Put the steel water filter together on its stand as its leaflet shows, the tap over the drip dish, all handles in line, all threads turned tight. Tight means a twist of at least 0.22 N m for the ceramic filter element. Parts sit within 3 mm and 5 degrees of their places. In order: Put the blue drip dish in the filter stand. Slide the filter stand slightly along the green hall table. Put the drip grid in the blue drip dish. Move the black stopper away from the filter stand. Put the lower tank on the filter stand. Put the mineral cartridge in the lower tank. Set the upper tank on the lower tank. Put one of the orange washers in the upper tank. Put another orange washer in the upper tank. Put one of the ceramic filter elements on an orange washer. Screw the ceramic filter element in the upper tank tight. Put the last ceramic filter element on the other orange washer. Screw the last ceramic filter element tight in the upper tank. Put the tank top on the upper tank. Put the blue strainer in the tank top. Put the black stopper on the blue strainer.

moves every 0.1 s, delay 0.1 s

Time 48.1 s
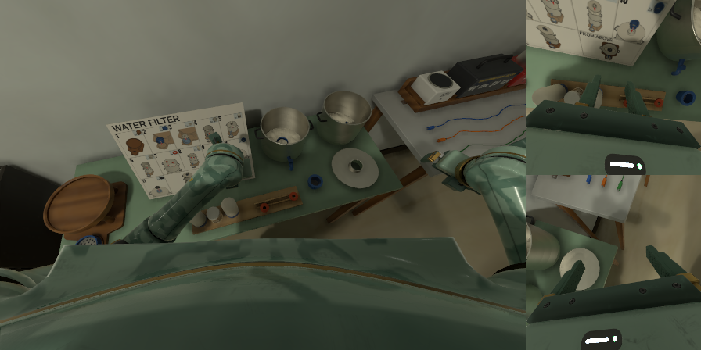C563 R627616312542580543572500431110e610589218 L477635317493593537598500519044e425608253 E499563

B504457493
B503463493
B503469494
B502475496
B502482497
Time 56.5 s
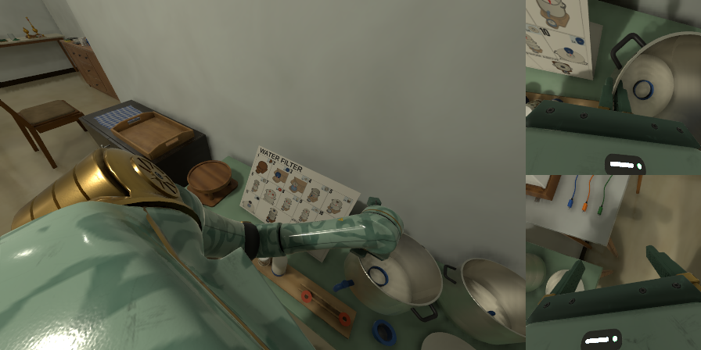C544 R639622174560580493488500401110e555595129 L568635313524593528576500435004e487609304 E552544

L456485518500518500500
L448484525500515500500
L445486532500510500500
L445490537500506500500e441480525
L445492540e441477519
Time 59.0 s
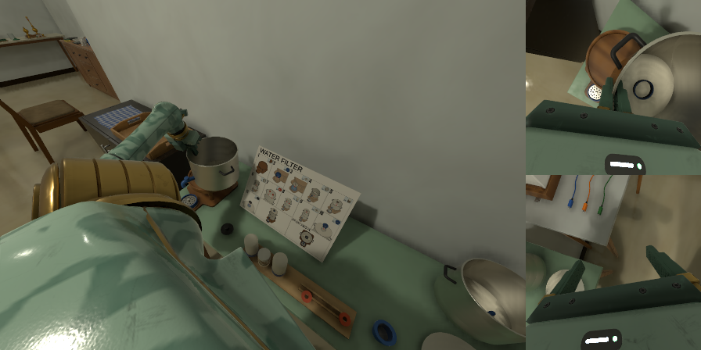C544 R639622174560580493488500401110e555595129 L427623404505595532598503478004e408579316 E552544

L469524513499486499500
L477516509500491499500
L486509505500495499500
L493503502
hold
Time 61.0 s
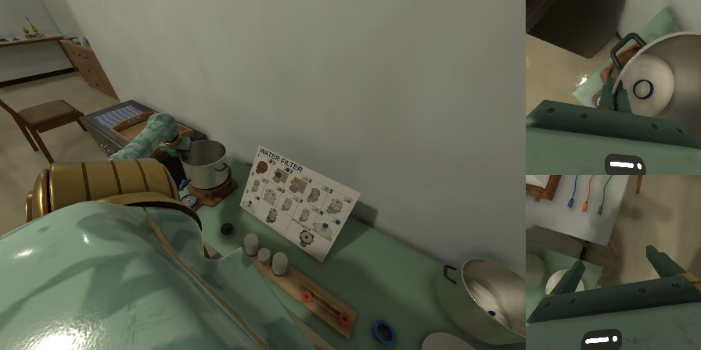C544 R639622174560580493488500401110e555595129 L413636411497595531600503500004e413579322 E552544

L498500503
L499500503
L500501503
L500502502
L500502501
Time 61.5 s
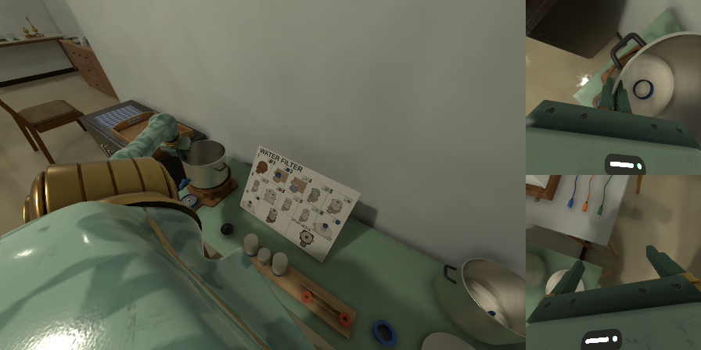C544 R639622174560580493488500401110e555595129 L412638413497595531600503500004e415578325 E552544

L501502501
L502500502
L503499503
L503498503
L503498503501499498500
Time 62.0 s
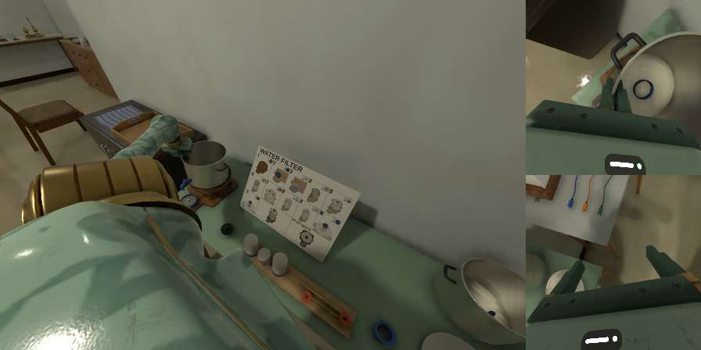C544 R639622174560580493488500401110e555595129 L412639415497595531600503500004e416578326 E552544

L502499501
L500501499503500497500
L499503498504500497500
L499502497503499497500
L499502497502499497500
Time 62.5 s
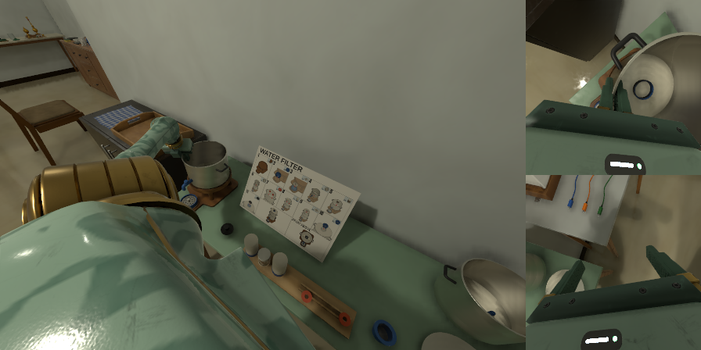C544 R639622174560580493488500401110e555595129 L413640415499594534600501500004e416580325 E552544

L499501497
L499502498501500499500
L500503499
L500503499
L500503499
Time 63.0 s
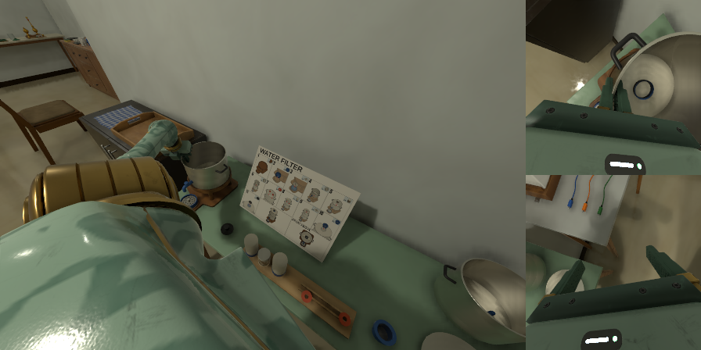C544 R639622174560580493488500401110e555595129 L412642414500593536600499501004e416581323 E552544

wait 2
L500502499500500500523
L500499500
L500498500
hold
L500500499
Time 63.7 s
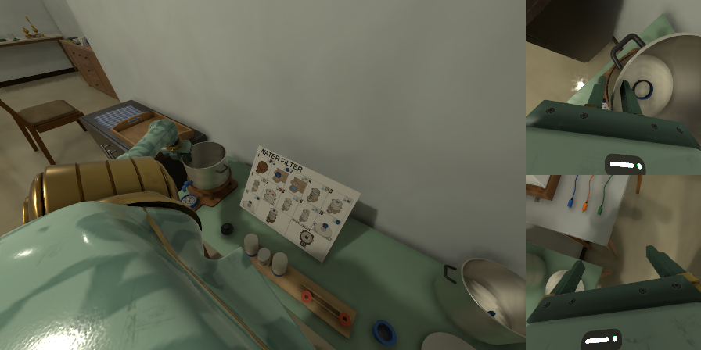C544 R639622174560580493488500401110e555595129 L412641414500593536600500500027e415581323 E552544

hold
hold
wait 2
L500491500
L501480500e497498498
L501467500
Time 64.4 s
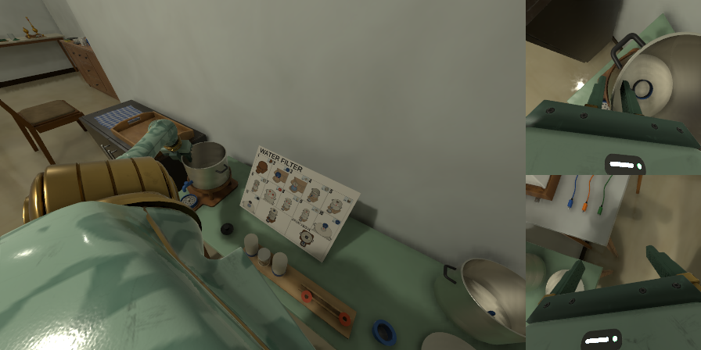C544 R639622174560580493488500401110e555595129 L412640414500593536600500501027e415580323 E552544

L502461500
L510466503501499500500
L522477507501497500500
L539487512501494500500
L553491513502493500503
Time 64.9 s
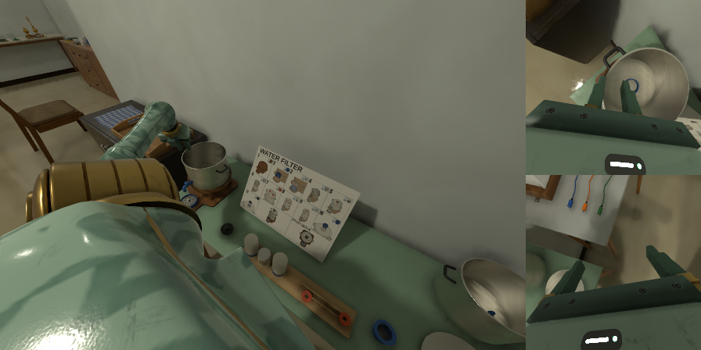C544 R639622174560580493488500401110e555595130 L417624416499593537600500503027e413577324 E552544

L562494505503492499500
L564497495503492498508
L563500482502492497500e510509503
L560501471501493497508e508512498
L554503461500494496500e505513494
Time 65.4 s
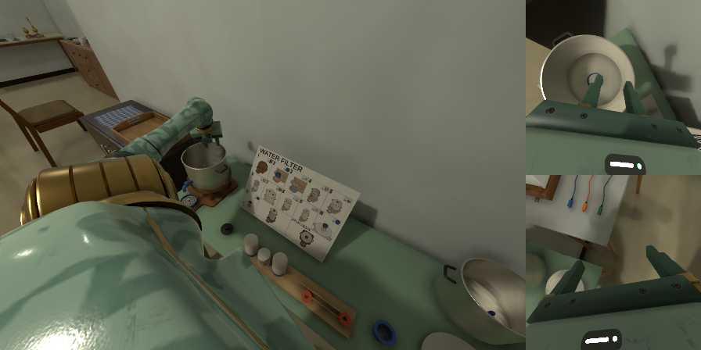C544 R639622174560580493488500401110e555595129 L448621416494591541598498518039e419576330 E552544

L549505454500494495508e502514491
L542513449499493495500e502517488
L537519446498493496508e503519485
L533522444498494496500e503520482
L529523442497494496508e503522480
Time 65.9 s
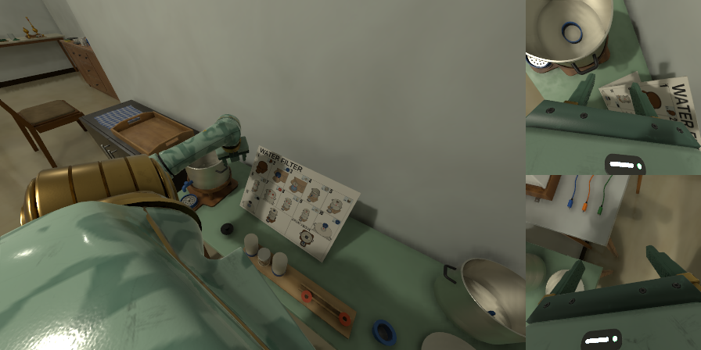C544 R639622174560580493488500401110e555595129 L473626392495591541595492530063e420585324 E552544

L526523441496493496500e505523479
L525522440496493496500e508524478
L524522439495493497500e511525476
L522523438495492499500e516526474
L521523438494492500500e521527471
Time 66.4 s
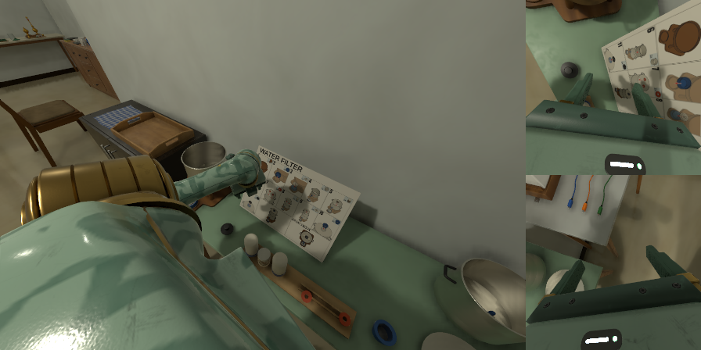C544 R639622174560580493488500401110e555595129 L488637361496593536590487542071e424597313 E552544

L521523439493491501500e524528467
L520524440492491502500e527527464
L518524443493492503500e527523462
L515526454494493503500
L511526467496495502500
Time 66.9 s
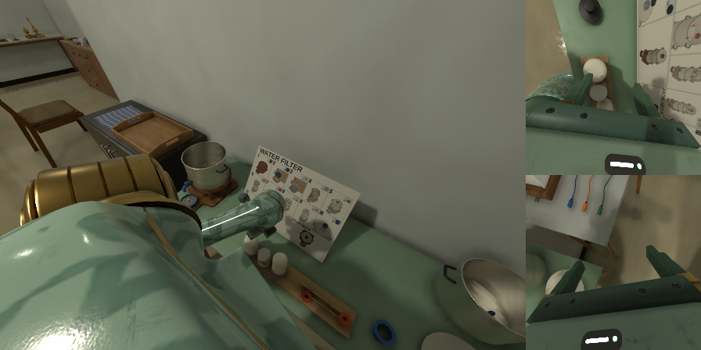C544 R639622174560580493488500401110e555595129 L499650329489596524582495557071e437611295 E552544

L507521479497497502500
L503513487498498501500
L502506494
hold
hold
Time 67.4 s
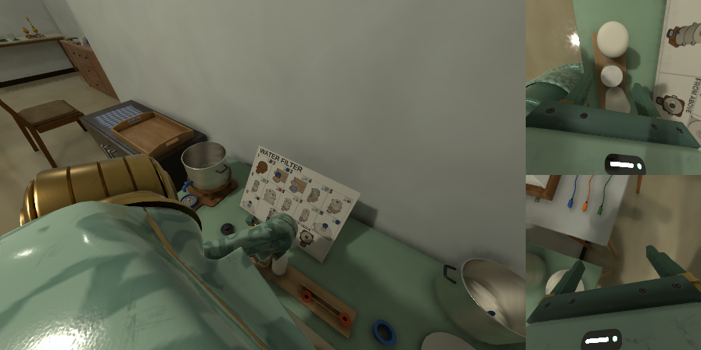C544 R639622174560580493488500401110e555595129 L502659318485597519579500562071e441614289 E552544

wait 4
L499500500
hold
hold
hold
L496506503
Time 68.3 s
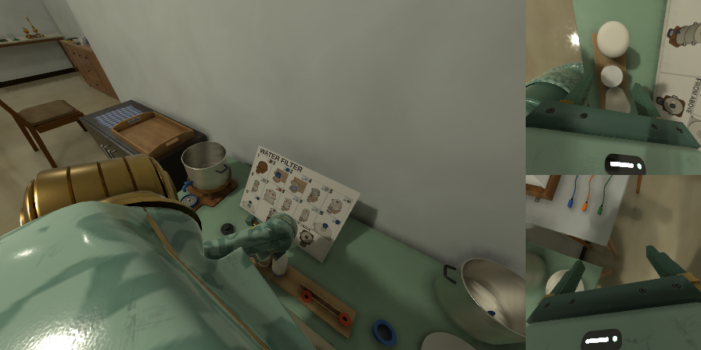C544 R639622174560580493488500401110e555595129 L502659318485597519579500562071e441614289 E552544

L493513505
L494520505
L497523503
L499519501
L500512500500501500460
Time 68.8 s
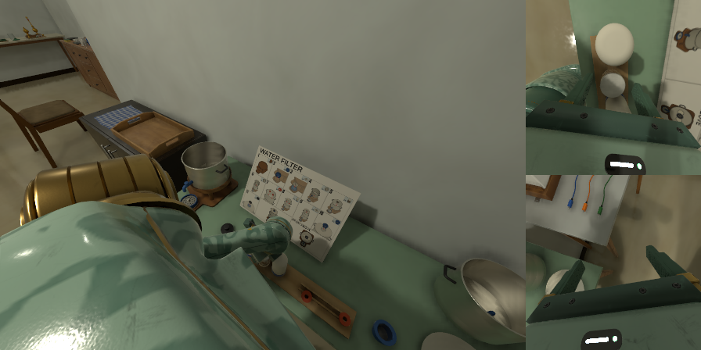C544 R639622174560580493488500401110e555595129 L500667320485597519579500562071e438612294 E552544

L500506500500500500460
L500502500500499499460
L500501499500499499490
L500501499499500500490
L500501499499500500490
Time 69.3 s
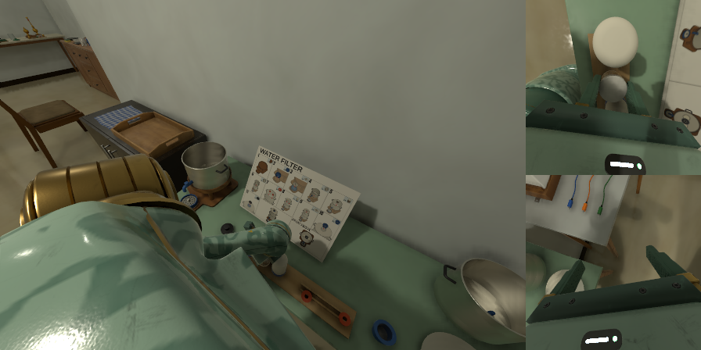C544 R639622174560580493488500401110e555595130 L500670320485597520579500562044e438611295 E552544

hold
hold
hold
L500492500500500500500
L500482501
L501471505500501498500
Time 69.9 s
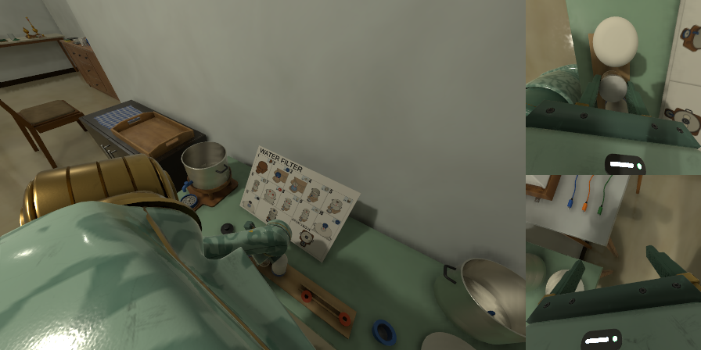C544 R639622174560580493488500401110e555595129 L500669319485597519579500562044e438612294 E552544

L503464508499503496500
L505463513499505493500
L506465518498507491500
L505465524498509489500
L503464530499510486500
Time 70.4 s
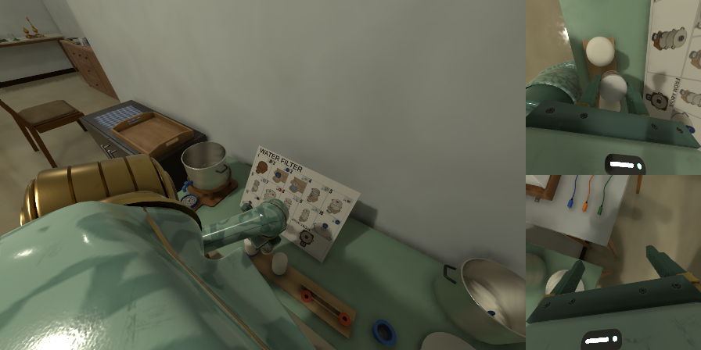C544 R639622174560580493488500401110e555595130 L502652325496598518582493556044e435610297 E552544

L498467541501510483500e472480519
L493470552504510481500e470480509
L491471559507509481500e475483504
L490471562509507483500e484488502
L488471562511505486500e492492505
